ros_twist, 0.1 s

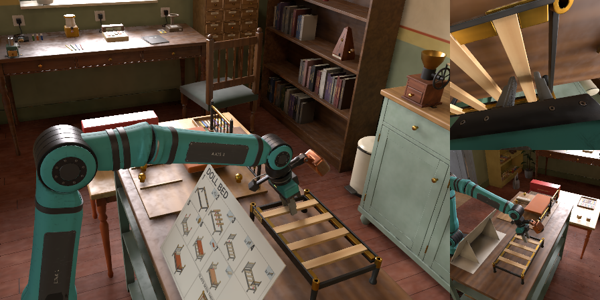R 790 -95 87, 34 -5 -94, 16 99 0, 35. Base. Camera 13 -867 889, 49 72 -49, 83 -55 3

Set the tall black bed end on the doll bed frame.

twist: {linear: {x: -0.023, y: 0.004, z: 0.063}, angular: {x: 0.00, y: 0.00, z: 0.00}}
gripper: {position: 0.040}
cmd_vel: {linear: {x: 0.000, y: 0.000}, angular: {z: 0.00}}
